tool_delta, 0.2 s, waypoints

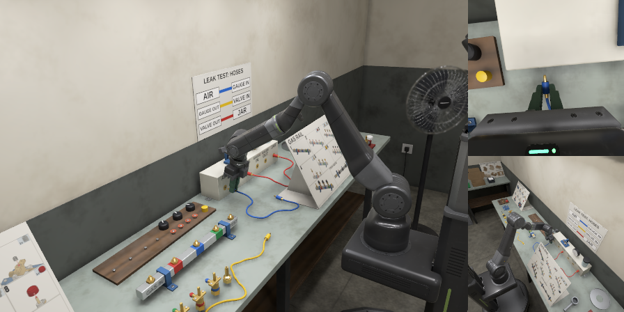R -35 688 1322, -17 98 12, 59 0 81, 14. Base. Camera 742, -2 38 93, 100 5 0

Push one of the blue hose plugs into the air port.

R504501502500500500487 B500500500
